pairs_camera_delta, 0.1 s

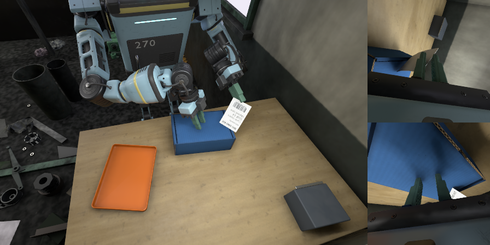R 65 3 683, 34 73 59, 48 -67 56, 28. L 216 -85 661, 44 89 -10, 22 -21 -95, 13. Base. Camera 1483, 3 -62 -78

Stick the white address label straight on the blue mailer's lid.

R: position x=+0 y=-7 z=-5 rotation rx=+0.3 ry=-0.2 rz=+0.1 grip=-1 | L: position x=+0 y=+0 z=+0 rotation rx=+0.1 ry=+0.1 rz=+0.1 | base forward=+0 left=+0 turn_left=+0.0
